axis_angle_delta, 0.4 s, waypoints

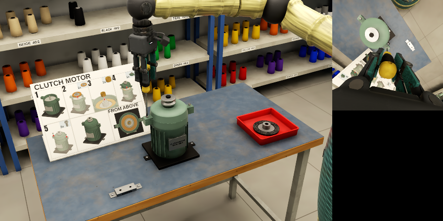R 791 68 351, 0 0 -100, -16 99 0, 31. Base. Camera -16 837 882, 59 -63 -52, -74 -67 -3

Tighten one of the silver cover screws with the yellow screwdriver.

position: 0.3 0.5 -0.4; rotation: 0.00 0.00 -1.00 41.8; gripper: 0.1
base: 0.0 0.0 0.0
